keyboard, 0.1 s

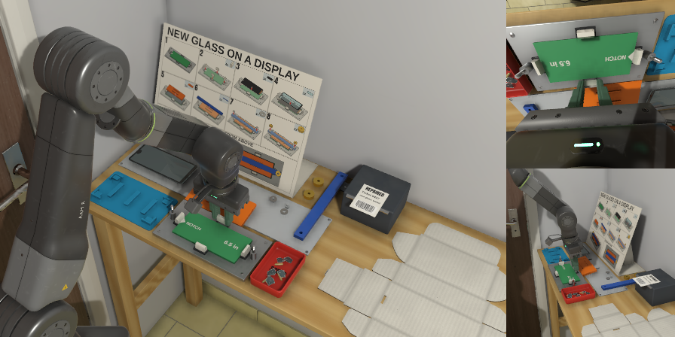R -45 1013 897, 1 99 15, -86 -7 51, 23. Camera 1051, 2 69 72, 100 -2 0

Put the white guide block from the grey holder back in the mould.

> a1 f3 x23
